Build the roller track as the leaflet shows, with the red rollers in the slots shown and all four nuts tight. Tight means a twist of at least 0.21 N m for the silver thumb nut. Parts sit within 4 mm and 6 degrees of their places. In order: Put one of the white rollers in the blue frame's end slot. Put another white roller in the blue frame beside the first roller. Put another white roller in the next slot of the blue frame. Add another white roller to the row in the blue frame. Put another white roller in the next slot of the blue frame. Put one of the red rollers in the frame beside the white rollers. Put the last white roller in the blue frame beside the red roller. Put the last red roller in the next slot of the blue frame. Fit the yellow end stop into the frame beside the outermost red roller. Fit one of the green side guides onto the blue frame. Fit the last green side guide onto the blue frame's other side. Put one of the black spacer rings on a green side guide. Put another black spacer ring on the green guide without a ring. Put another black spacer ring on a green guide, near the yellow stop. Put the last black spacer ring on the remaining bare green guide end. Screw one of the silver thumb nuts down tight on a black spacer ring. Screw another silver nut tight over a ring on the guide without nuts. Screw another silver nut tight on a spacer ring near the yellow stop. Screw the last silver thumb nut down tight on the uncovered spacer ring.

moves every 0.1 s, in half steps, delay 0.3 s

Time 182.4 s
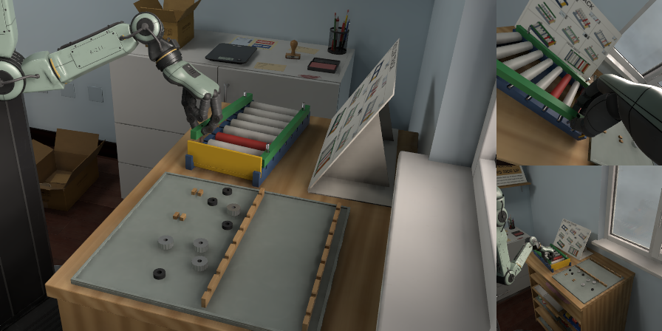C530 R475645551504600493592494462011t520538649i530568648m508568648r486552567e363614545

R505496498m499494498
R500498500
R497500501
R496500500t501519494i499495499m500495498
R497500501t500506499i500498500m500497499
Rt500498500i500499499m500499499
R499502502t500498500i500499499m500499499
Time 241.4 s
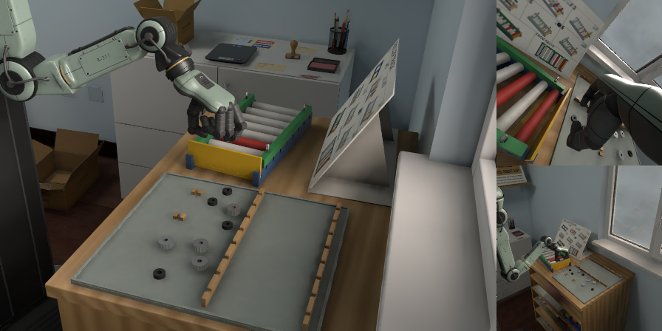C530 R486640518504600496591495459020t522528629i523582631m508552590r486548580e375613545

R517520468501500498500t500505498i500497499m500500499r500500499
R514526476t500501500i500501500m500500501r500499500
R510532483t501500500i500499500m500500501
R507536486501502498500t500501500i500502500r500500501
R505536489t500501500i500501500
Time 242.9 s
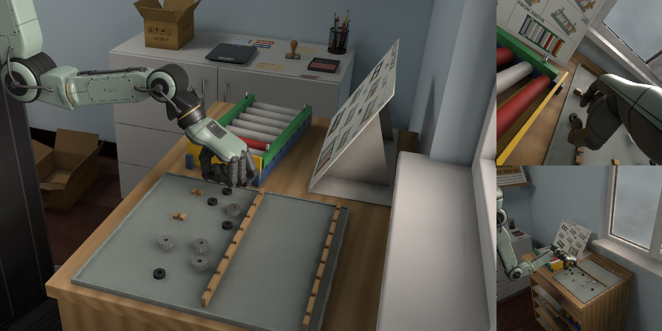C530 R492660508505600498591495458017t522531629i523582630m508552590r486548580e379613543

R498514499
R499518497
R501518498
R500518500
R500516500
R500510500
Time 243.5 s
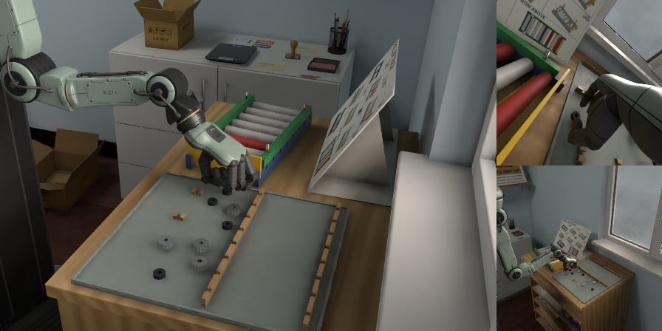C530 R492663507505600498591495458017t522531629i523582630m508552590r486548580e378613543

R500504500
R500504500t500501500i500499500
Rt500505500i500495500
hold
Ri500495500
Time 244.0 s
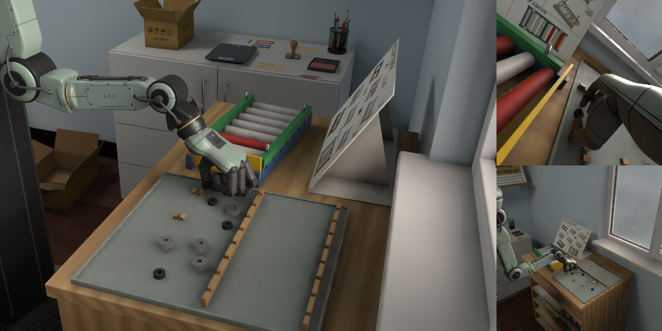C530 R492666507505600498591495458017t522531628i523582630m508552590r486548580e378613543

Ri500495500
Rt500501501i500495500
Rt500502501i501495500
Rt500498500i500500499m500500499r500500499
Ri500501499m500500498r500500498
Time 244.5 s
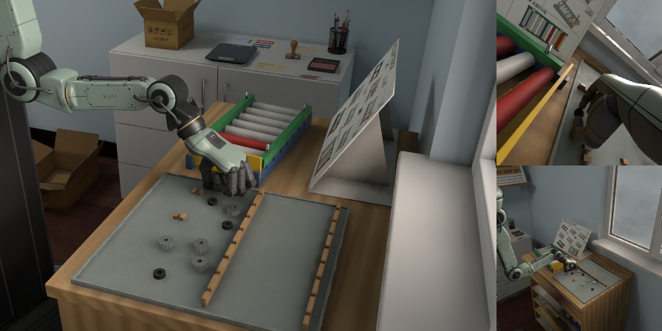C530 R492666507505600498591495458009t522536628i524575630m508552590r486548580e378613543

hold
Rt500499501i500499500m500500498
Rr500500499
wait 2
R499494502
R499486502
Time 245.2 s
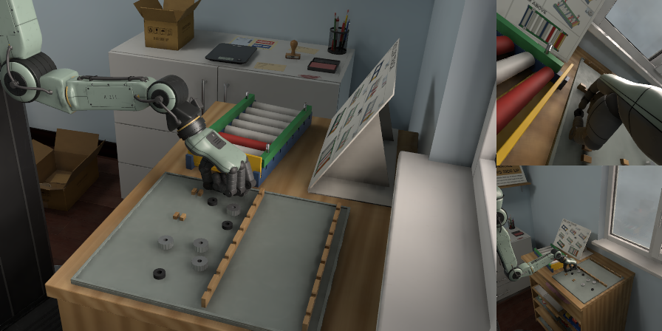C530 R492666507505600498591495458009t522535628i524574630m508552587r486548577e378613543

R500480500
R500480500t500501500
R501478498
R500476500
R500456500i500499500
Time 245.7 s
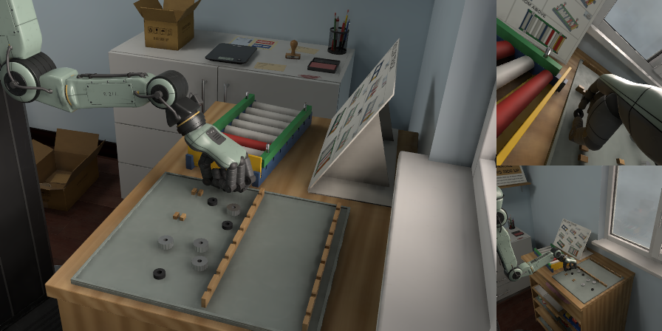C530 R492662508505600498591495458009t522535629i524574630m508552587r486548577e378613543

R503436504
R514426522
R527428546501498503500
R541448568
R549470583501500503500
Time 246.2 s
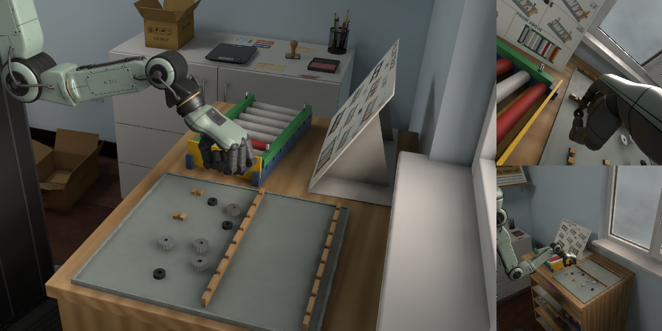C530 R494647511505600498591494458009t522535629i524574630m508552587r486548577e381613542

R551486588
R552494591
R552498591502498501500
R552500591
R552500591502498501500
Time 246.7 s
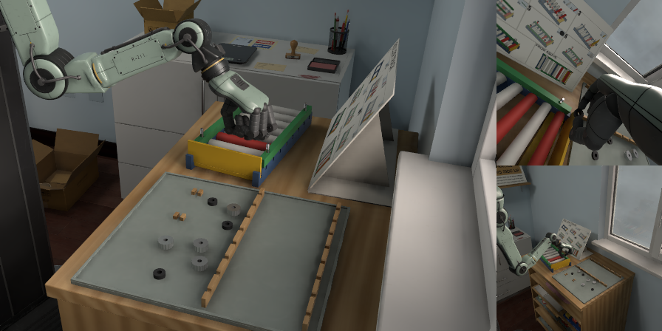C530 R508640534503600498591496458009t522535629i524574630m508552587r486548577e393611545

R552500591
R552498591502500501500
R550498590502500501500
R550498590502498501500
R550500590502498501500
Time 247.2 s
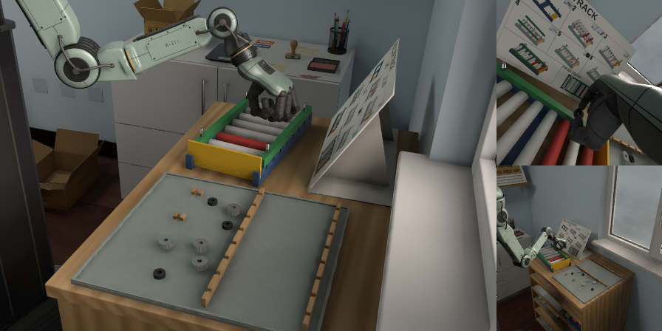C530 R522640560502600499591498459009t522535629i524574630m508552587r486548577e408605553

R553500589502500501500
R553500589
R550504590
R547508584502498501500
R533518557
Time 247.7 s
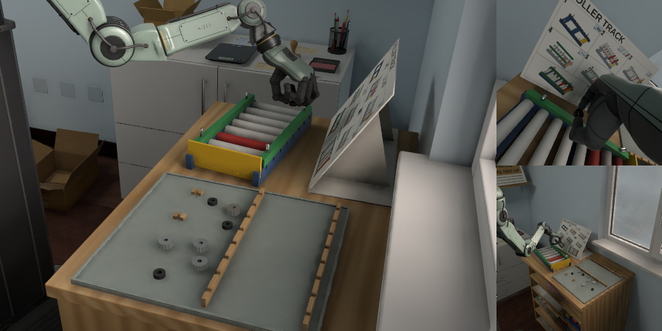C530 R535641582500600499591500459009t522535629i524574630m508552587r486548577e425594565

R517526526
R506520507
R501506498
R498500499
hold
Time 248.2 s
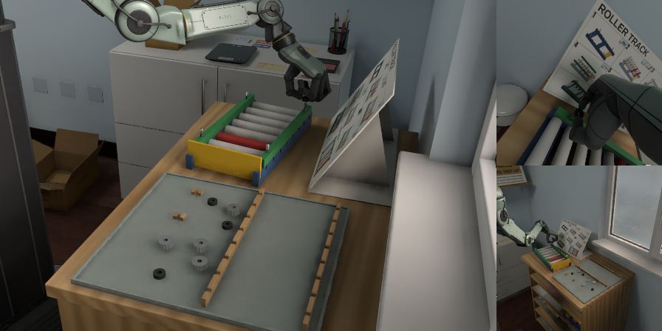C530 R543646596499600500592501460009t522535629i524574630m508552587r486548577e434585572

hold
R501502498501500498500
R502504496
R500504496
R499504497
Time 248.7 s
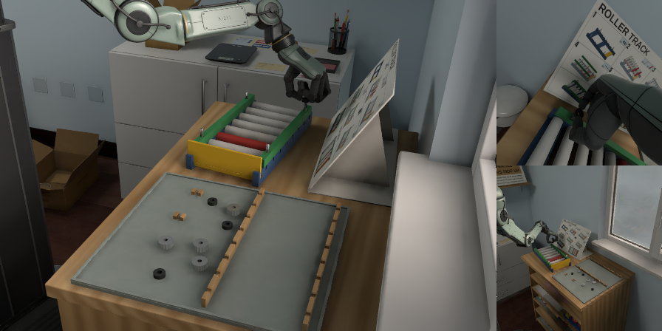C530 R543646596500600500592500460009t522535629i524574630m508552587r486548577e434585572

R500506500
R500510500
R500512500
R498514499
R500516500
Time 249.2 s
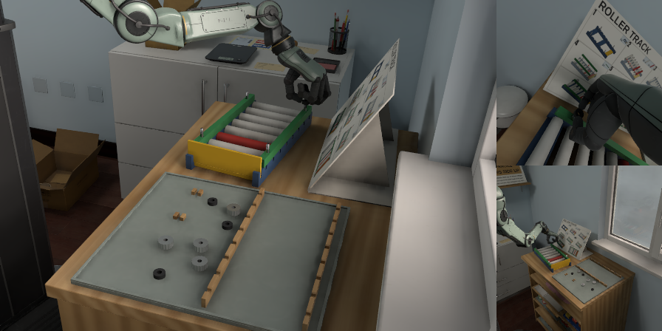C530 R543648596500600500592500460009t522535629i524574630m508552587r486548577e434586572

R500516500
R500512500
R500508500
R499504502
Ri500501500
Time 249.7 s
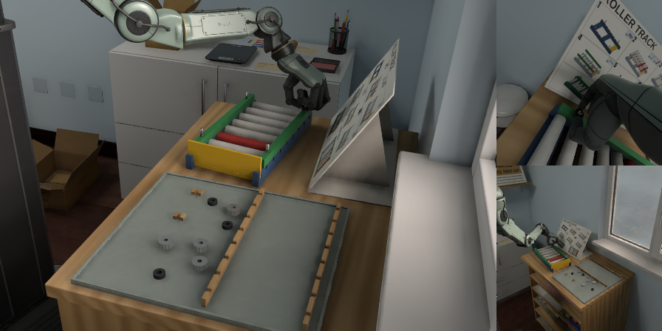C530 R543652596500600500592500460009t522535629i524574630m508552587r486548577e434585572

Rt500499500
Rt500498500i500501500
Ri500502500
Rt500496500i499505500
Rt500496500i499506500m500500501r500500501
Rt500498500m500500502r500500502
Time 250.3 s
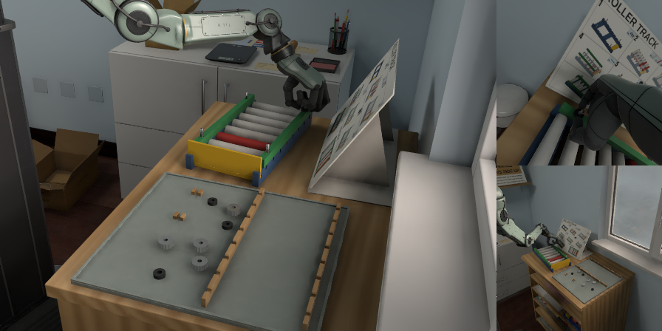C530 R543652596500600500592500460011t522533629i524575631m508552587r486548577e434585572

hold
Rt500501500i500501500
Rm500500501
hold
hold
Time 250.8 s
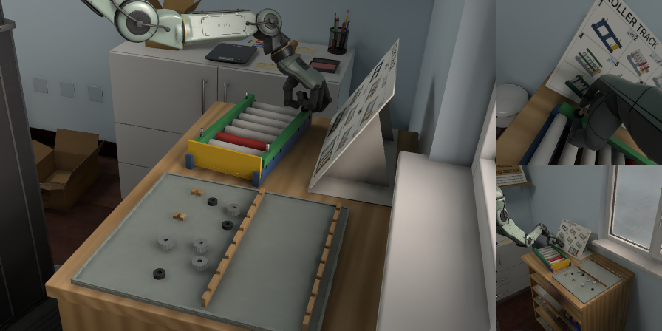C530 R543652596500600500592500460017t522531629i523581631m508552589r486548579e434585572

R499472497
R495448491
R481454469500498500500
R467472444500496500500
R459480428500494500500
R452488415500492500500
R444496407500492500500
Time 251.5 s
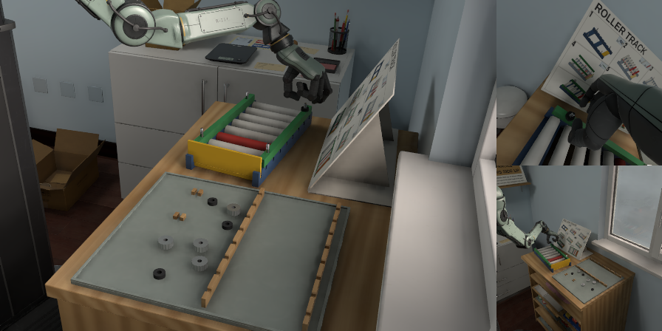C530 R540644591501600500592499461017t522531629i523581631m508552590r486548579e428591567

R443500405498492499500
R443502405498492499500
R443502405500492500500
R444502403499492502500
R444502403497492501500
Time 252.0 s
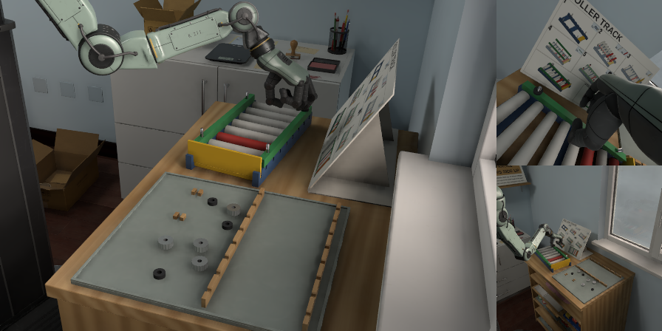C530 R526641567503600500595498468017t522531629i523581631m508552590r486548579e411604554

R443502405498492499500
R443500405500492500500
R443500405500492500500
R445502406498492499500
R447502406498492499500
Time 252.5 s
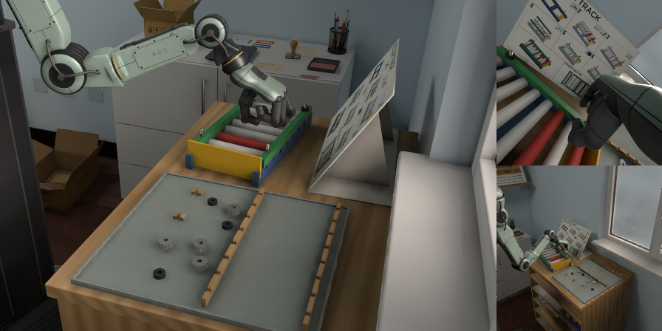C530 R511641540504600500597496476017t522531629i523581631m508552590r486548579e394610544

R445502406498492499500
R445506406497494501500
R444514407499494502500
R451532417500492500500
R463560438
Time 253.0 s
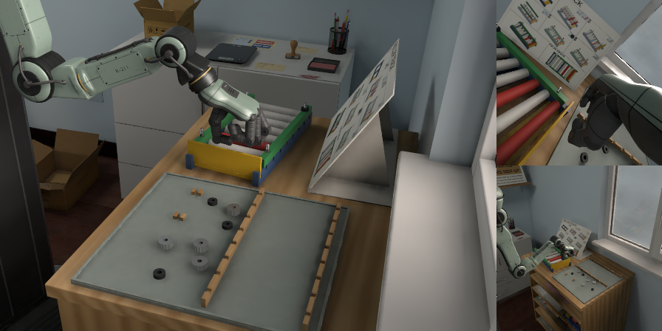C530 R494642511505600499599495484017t522531629i523581631m508552590r486548579e383612540

R479576461497498501500
R492568485
R498548499
R499524502
R500506500
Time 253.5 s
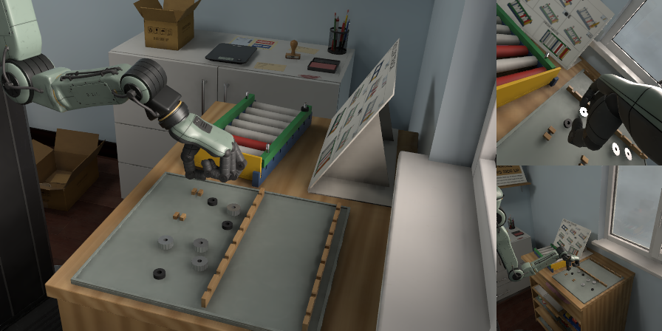C530 R485656496505600500599495489017t522531629i523581631m508552590r486548579e379613539

hold
hold
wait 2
R502500501
hold
R502500501
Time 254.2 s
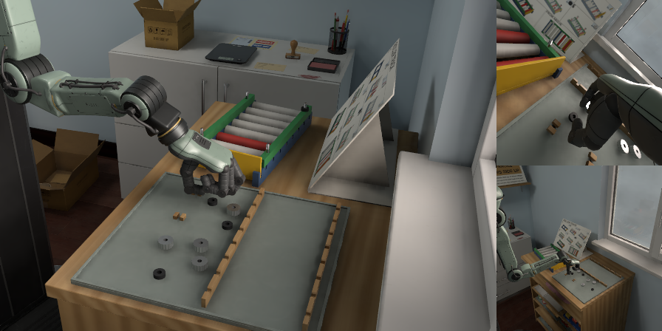C530 R485660497505600499599495488017t522531629i523581631m508552590r486548579e378613540

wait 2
R500506500
R499514502503500499500
R497518501
R498518499
R500518500
R500518500
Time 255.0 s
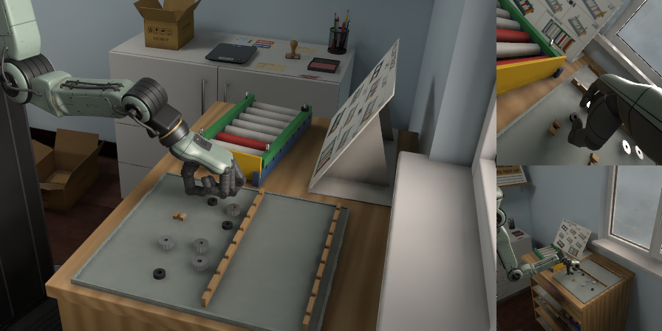C530 R485663497505600500599495488017t522531629i523581631m508552590r486548579e378613540

R500512500
hold
Rt500501501i500498500
Rt500504501i500495500
hold
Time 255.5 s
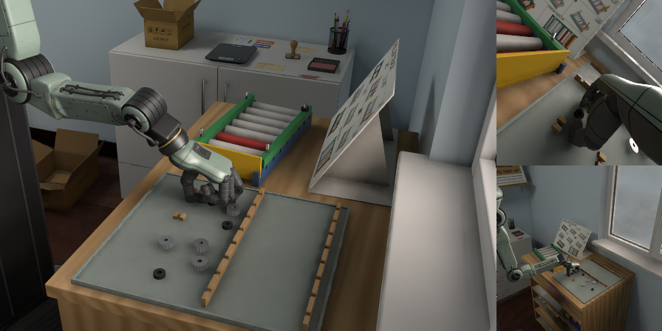C530 R485666497505600500599495488016t522531628i523581631m508552590r486548579e378613540

Rt500504500i501495500
Ri501495500
Rt500502500i501495500
Rt500502500i500495500
Rt500498500i500500499m500500499
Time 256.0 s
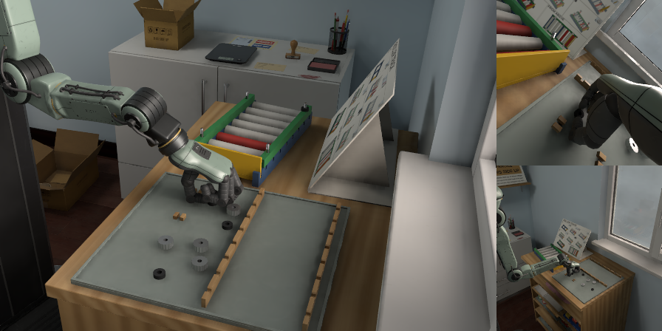C530 R485666497505600500599495488010t522535628i524576631m508552589r486548579e378613540

Rm500500498r500500499
R500504500
Rt500500501i500499500r500500498
Rm500500499
hold
R500502500
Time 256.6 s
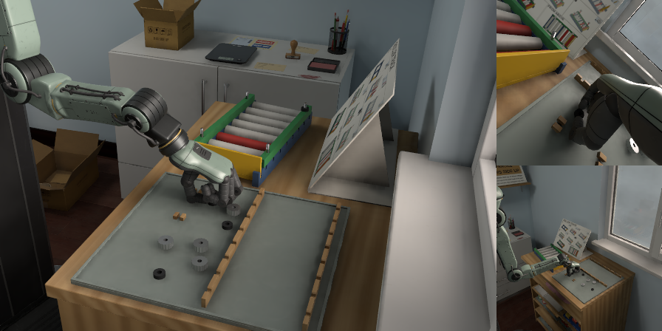C530 R485666497505600500599495488009t522535628i524574630m508552588r486548578e378613540

R500494500
R500486500
R500480500i500498500
R500478500
R500478500t500501499
R500472500
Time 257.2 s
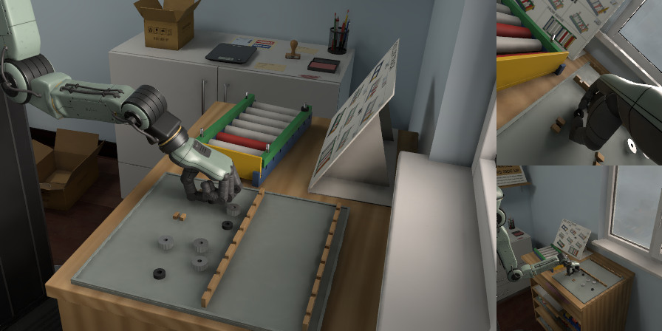C530 R485663497505600500599495488009t522535629i524573631m508552587r486548577e378613540

R500452500
R502430505
R507424532
R510432562499498502500
R512454587
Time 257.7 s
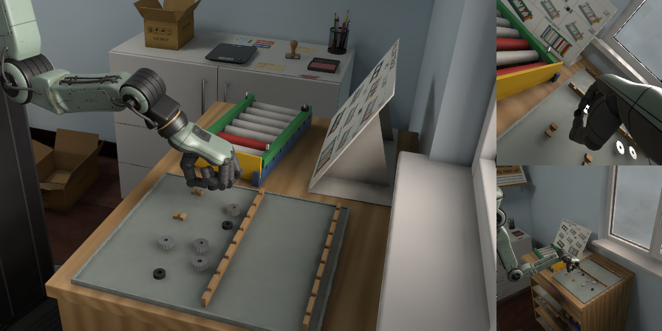C530 R485649498506600500599494488008t522535628i524573631m508552587r486548577e379613539

R515476600501500503500
R518490603
R517496605502498501500
R517500605502498501500
R517500605
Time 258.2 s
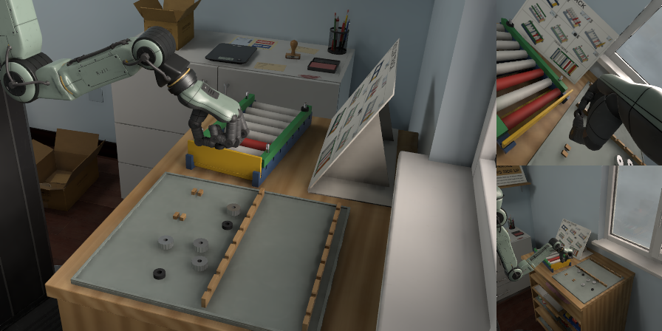C530 R489640521504600499599496488008t522535628i524573631m508552587r486548577e378613543

R518500608502498501500
R518500608501498503500
R517500605
R517500605502498501500
R517500605
